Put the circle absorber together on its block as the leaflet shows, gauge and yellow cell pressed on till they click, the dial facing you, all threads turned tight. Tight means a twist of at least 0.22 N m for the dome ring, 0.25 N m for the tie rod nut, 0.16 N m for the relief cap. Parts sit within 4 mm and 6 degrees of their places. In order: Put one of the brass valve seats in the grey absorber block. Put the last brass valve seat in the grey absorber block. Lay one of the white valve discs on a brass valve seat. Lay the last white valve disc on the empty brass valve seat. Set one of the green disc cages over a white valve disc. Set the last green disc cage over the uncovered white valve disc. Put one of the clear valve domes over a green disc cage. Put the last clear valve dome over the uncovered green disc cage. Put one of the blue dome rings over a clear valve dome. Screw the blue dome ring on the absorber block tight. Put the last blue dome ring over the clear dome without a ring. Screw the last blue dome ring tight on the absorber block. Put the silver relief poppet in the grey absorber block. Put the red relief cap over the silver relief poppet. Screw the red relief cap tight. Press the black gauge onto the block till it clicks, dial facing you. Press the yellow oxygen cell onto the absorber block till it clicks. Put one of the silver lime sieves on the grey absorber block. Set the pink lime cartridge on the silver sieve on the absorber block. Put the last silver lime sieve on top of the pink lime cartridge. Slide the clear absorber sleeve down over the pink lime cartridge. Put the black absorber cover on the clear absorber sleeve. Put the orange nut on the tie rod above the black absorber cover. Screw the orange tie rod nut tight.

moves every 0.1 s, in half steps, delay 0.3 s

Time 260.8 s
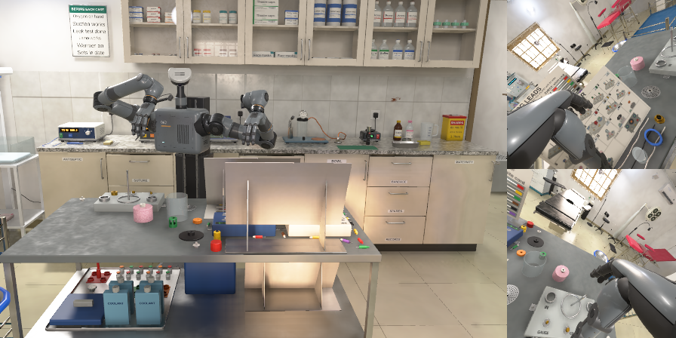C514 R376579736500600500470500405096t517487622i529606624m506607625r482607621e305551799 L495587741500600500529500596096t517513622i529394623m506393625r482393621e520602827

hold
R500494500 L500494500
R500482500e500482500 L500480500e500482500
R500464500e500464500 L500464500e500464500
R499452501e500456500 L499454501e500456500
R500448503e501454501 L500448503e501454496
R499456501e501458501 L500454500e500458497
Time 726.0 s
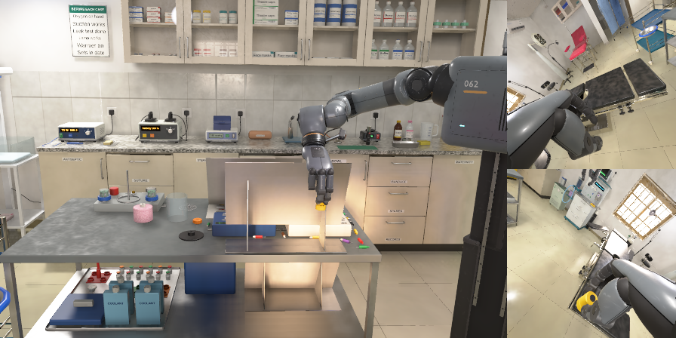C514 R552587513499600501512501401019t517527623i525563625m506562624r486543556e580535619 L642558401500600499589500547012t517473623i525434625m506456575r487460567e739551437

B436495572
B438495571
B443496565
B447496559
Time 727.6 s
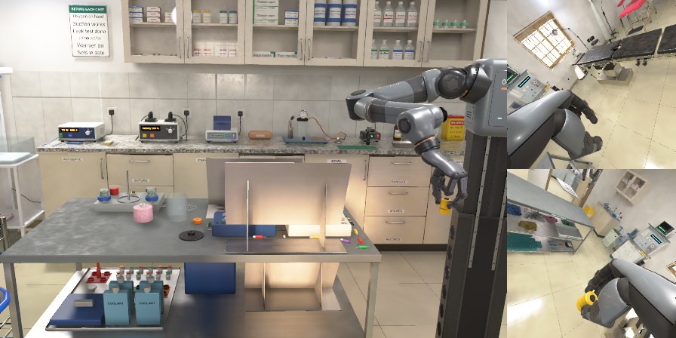C514 R624587510499600500564501423019t517527623i525563625m506562624r486543556e591534614 L760557464501600499549501587012t517473623i525434625m506456575r487460567e823551547

hold
hold
hold
hold
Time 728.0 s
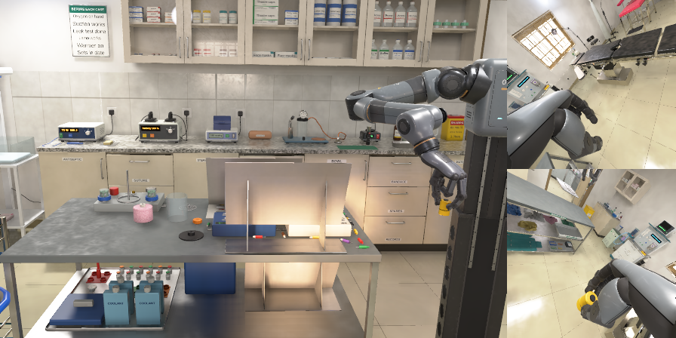C514 R624587509499600500564501423019t517527623i525563625m506562624r486543556e591534614 L760558463501600499549500587012t517473623i525434625m506456575r487460567e823551547

hold
B500500500
B498500501
B492500503
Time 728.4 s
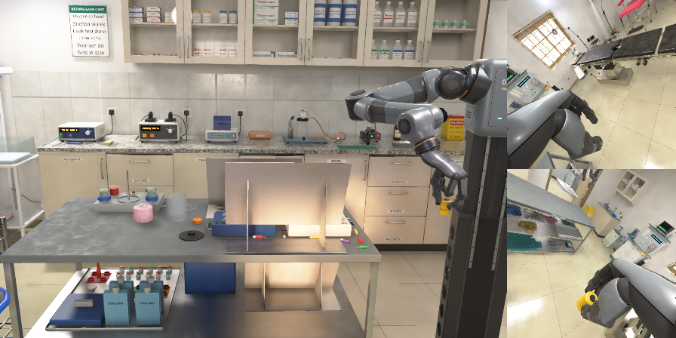C514 R624587509499600500564501423019t517527623i525563625m506562624r486543556e591535613 L760558463501600499549500587012t517473623i525434625m506456575r487460567e823551547

B484500506
B477500507
B470500507
B464500509
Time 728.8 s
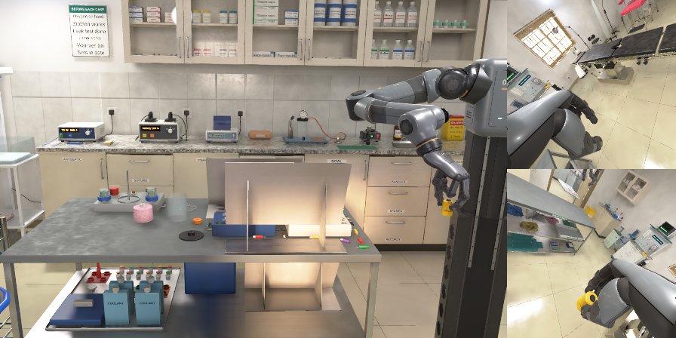C514 R626587509499600500565501424019t517527623i525563625m506562624r486543556e591534614 L763558465501600499547500588012t517473623i525434625m506456575r487460567e824551549

B458500512
B452500516
B446500520
B443500523
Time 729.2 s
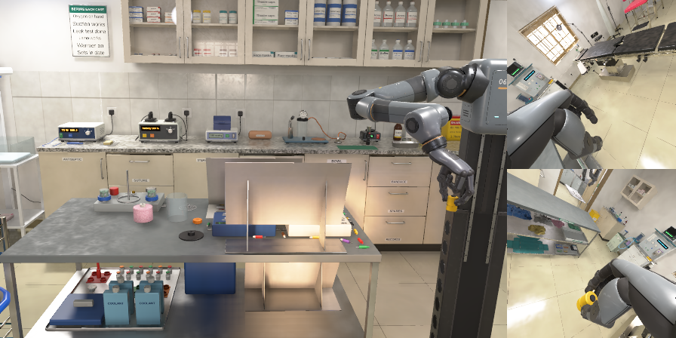C514 R635587521499600500569501428019t517527623i525563625m506562624r486543556e594535623 L774558485501600499543500590012t517473623i525434625m506456575r487460567e830551573

L503498506 B438500526
R501498504 B435500528
B433499531
B432499533
